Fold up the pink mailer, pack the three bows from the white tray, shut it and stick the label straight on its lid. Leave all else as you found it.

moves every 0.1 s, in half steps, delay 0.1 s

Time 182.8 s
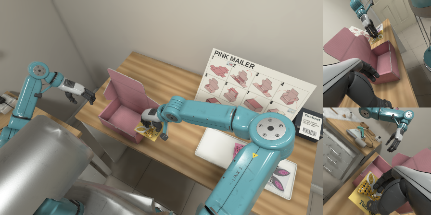C556 R476679352501600499415501552031t515525624i521571626m504571625e554606306 L397677385500600500400500503062t515492625i521415626m504415626e351659330

R415508563
R415508561
R422510556
R451506537
hold
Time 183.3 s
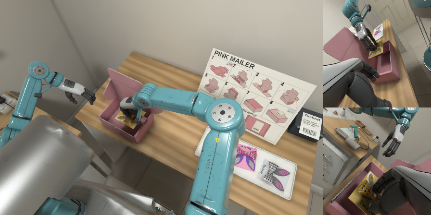C556 R451682369500600499414501552031t515525624i521571626m504571625e530613321 L397677385500600500400500503062t515492625i521415626m504415626e350660330

R502500502
Rt500512498i500491498
R502508502
R499546504e491518505
R497586506
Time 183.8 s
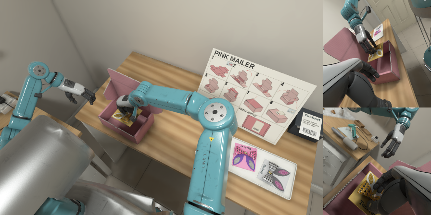C556 R451682370500600500415500552031t514525624i521570625m504571625e530614321 L397677385500600500400500503062t515492625i521415626m504415626e350660330

R495594505
R497580506502500500500
R499558504
R498540500
R498528500
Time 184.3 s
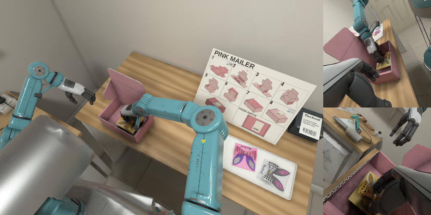C556 R450704372500600500415500552031t514524624i521570625m504571625e525627323 L397677385500600500400500503062t515492625i521415626m504415626e350660330

R500524500t501509498i500494499m500496499
R502514500t500503500i500498500m500499500e494502501
R500506500t500499500i500501500m500501500
R500500500t500499500i500501500m500501500
Rt500498500i500502500m500502500
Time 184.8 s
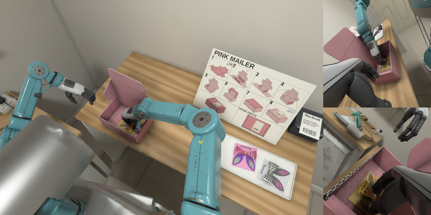C556 R450708371500600500415500552034t514523625i521571626m504572626e524628323 L397677385500600500400500503062t515492625i521415626m504415626e350660330

Rt500498500i500503500m500503500
Rt500494500i500506500m500506500
Rt501492500i500507500m500506500
Rt501494500i500505500
Ri500502500
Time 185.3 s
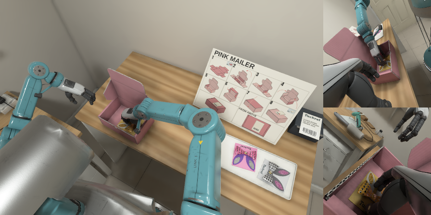C556 R450708371500600500415500552048t515515625i521579626m504579626e524628323 L397677385500600500400500503062t515492625i521415626m504415626e350660330

hold
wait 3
R503466494
R508432489
R517412481
R527408472e543426483
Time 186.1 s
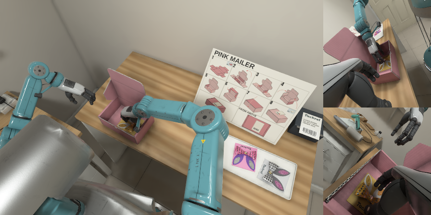C556 R451699370500600501415500552050t515515625i521579626m504579626e529620322 L397677385500600500400500503062t515492625i521415626m504415626e350660330

R538412466e551428476
R547422459
R562446453
R575470449498502500500
R585492451498508500500e575478447
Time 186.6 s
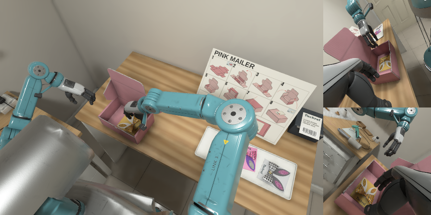C556 R462680361500600501415499552050t515515625i521579626m504579626e542607315 L397677385500600500400500503062t515492625i521415626m504415626e350660330

R590502458498514500500
R592508468498522500500
R593512477498530500500
R592512481498534500500
R592512481498536500500e557504436
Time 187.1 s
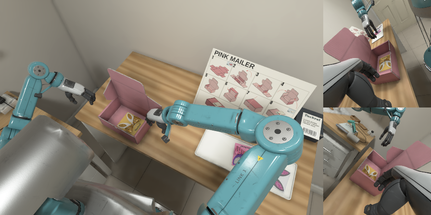C556 R488680350500600500426499568050t515515625i521579626m504579626e564605296 L397677385500600500400500503062t515492625i521415626m504415626e350660330

R592512483498536498500
R592512483500534498500
R592512483500534500500e549538425
R592512483500534500500e543540424
R592512483498536498500
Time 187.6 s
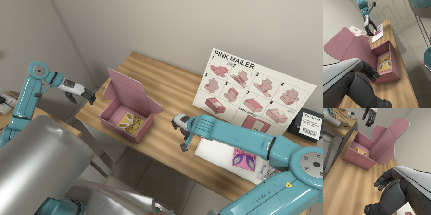C556 R513683345499600500452499588050t515515625i521579626m504579626e577612277 L397677385500600500400500503062t515492625i521415626m504415626e350660330

R590510482498536498500
R590512482500534500500e522532429
R592512483500534500500e518534428
R594510483500536500500e513524431
R594510483500536498500
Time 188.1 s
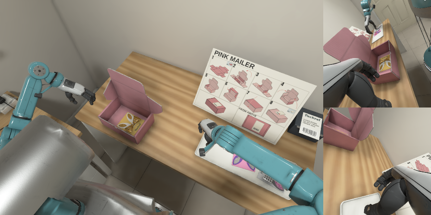C556 R537686341499600500483500598050t515515625i521579626m504579626e583619257 L397677385500600500400500503062t515492625i521415626m504415626e350660330

R592512483498534498500
R592512483500534500500
R592512483500536500500
R590512482500536498500
R590510482500534498500
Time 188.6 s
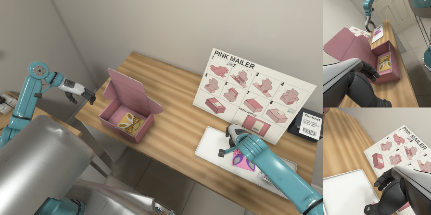C556 R562690336500600500515500599050t515515625i521579626m504579626e583623244 L397677385500600500400500503062t515492625i521415626m504415626e350660330

R586510484500532500500
R554506491500520500500
R519502497
hold
hold
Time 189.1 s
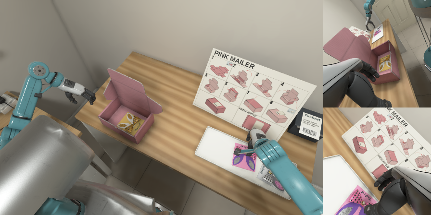C556 R576691333500600500533500594050t515515625i521579626m504579626e583625240 L397677385500600500400500503062t515492625i521415626m504415626e350660330

R500500500
hold
R502522500
R508560501500498500500
R508576501
R504558501500498500500
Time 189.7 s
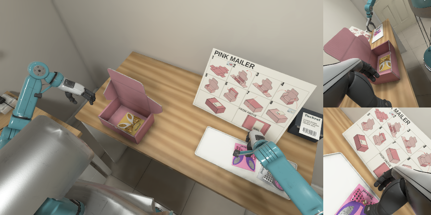C556 R577699333500600500532500595050t515515625i521579626m504579626e583625244 L397677385500600500400500503062t515492625i521415626m504415626e350660330

R502538500
R500528500
R500520500
hold
R500502500
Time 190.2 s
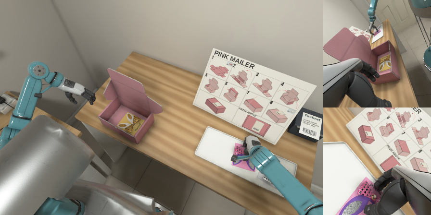C556 R577708333500600500532500595050t515515625i521579626m504579626e583626246 L397677385500600500400500503062t515492625i521415626m504415626e350660330

Rt500504500i500497500m500497500
Rt500506500i500495500m500495500
Ri500494500m500495500
Rt500506500i500494500m500494500
Rt500505500i500494500m500494500
